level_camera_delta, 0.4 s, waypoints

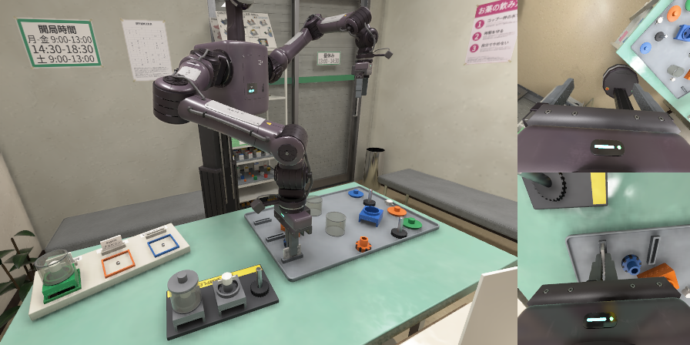R 66 415 535, 0 100 0, -38 0 93, 4. L 433 76 1105, 0 100 0, -53 0 -85, 110. Base. Camera 452, -2 35 94, 100 5 0

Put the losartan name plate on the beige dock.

R491481503500500500496 L500500500500500500500 B500500500
